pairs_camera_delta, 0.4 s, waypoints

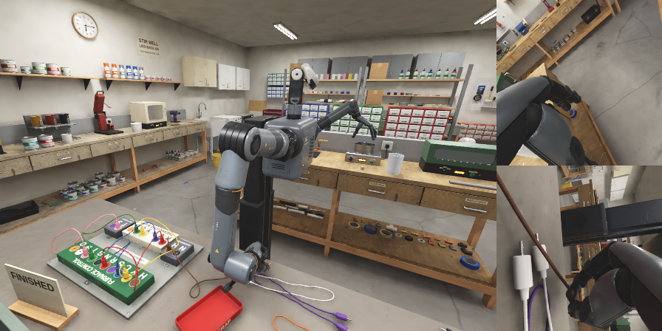R 60 356 812, 60 60 53, -23 -51 83, 0, tips 15 34 123, 25 58 125, 6 44 72, -13 40 64. L 749 -185 1458, -2 95 32, -88 -17 44, 96, tips 17 13 122, 29 -106 123, 6 -107 125, -18 -107 121. Base. Camera 634, 2 -95 -32

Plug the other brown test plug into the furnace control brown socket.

R: position x=+1 y=-12 z=-3 rotation rx=+0.0 ry=+0.0 rz=-0.1 grip=-1 thumb thumb_x=+3 thumb_y=+8 thumb_z=-2 index index_x=+0 index_y=-7 index_z=-2 middle middle_x=+0 middle_y=+0 middle_z=-5 ring ring_x=+0 ring_y=+0 ring_z=-5 | L: position x=+0 y=+0 z=+2 | base forward=+0 left=+0 turn_left=+0.0
